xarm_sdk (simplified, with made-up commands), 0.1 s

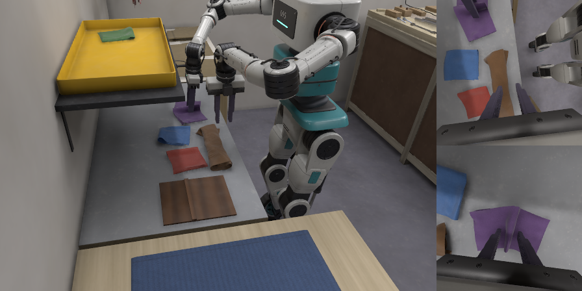R 462 -203 27, 10 0 -99, -3 -100 0, 46. L 380 94 122, 0 -8 -100, -100 2 0, 37. Base. Camera 657 1172 756, -19 -80 -56, -97 22 1
right.set_servo_cartesian([462.0, -202.8, 26.7, -179.9, -5.7, -1.8])
right.set_gripper_position(306)
left.set_servo_cartesian([379.7, 93.8, 121.5, 179.9, -4.5, -91.0])
left.set_gripper_position(246)
base.move(0.0, 0.0, 0.0)

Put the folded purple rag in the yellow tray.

right.set_servo_cartesian([473.4, -203.4, 24.7, -179.7, -4.8, -1.9])
left.set_servo_cartesian([379.7, 93.8, 121.4, 179.9, -4.5, -91.0])
